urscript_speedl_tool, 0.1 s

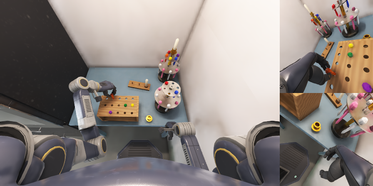R 190 722 113, -1 91 -42, 0 42 91, 41, tips 15 19 124, 24 75 126, 7 74 125, -10 40 66, -22 39 60. L -195 606 353, 0 100 1, -73 1 -69, 14, tips 15 -33 124, 23 -61 125, 6 -61 126, -10 -43 56, -22 -42 51. Base. Head 0 59. Camera 786, 0 86 52, 100 0 0

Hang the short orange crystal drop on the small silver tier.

speedl(in_tool([0.000, 0.000, 0.000, 0.00, 0.00, 0.00]), a=5) # right
rq_move(147) # right
set_thumb([0.000, 0.000, 0.000]) # right
set_index([0.000, 0.000, 0.000]) # right
set_middle([0.000, 0.000, 0.000]) # right
set_ring([0.000, 0.000, 0.000]) # right
set_little([0.000, 0.000, 0.000]) # right
speedl(in_tool([0.039, -0.044, -0.127, 0.00, 0.00, 0.00]), a=5) # left
rq_move(254) # left
set_thumb([0.000, 0.000, 0.000]) # left
set_index([0.000, 0.000, 0.000]) # left
set_middle([0.000, 0.000, 0.000]) # left
set_ring([0.000, 0.000, 0.000]) # left
set_little([0.000, 0.000, 0.000]) # left
set_base([0.000, 0.000, 0.00])
set_head([0.00, 0.00])
